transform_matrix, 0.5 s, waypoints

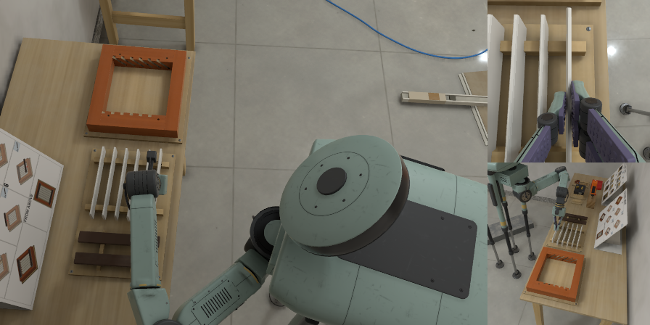R 590 -102 60, 11 -41 -90, -96 -26 1, 5. Base. Camera 255 442 1451, 8 -44 -89, -95 -31 7
matrix: 0.241 -0.965 0.106 0.590 -0.872 -0.263 -0.413 -0.102 0.426 0.008 -0.905 0.060; gripper: 0.005
base: 0.000 0.000 0.000

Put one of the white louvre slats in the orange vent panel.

matrix: 0.329 -0.941 -0.079 0.585 -0.849 -0.258 -0.462 -0.100 0.414 0.219 -0.883 0.110; gripper: 0.000
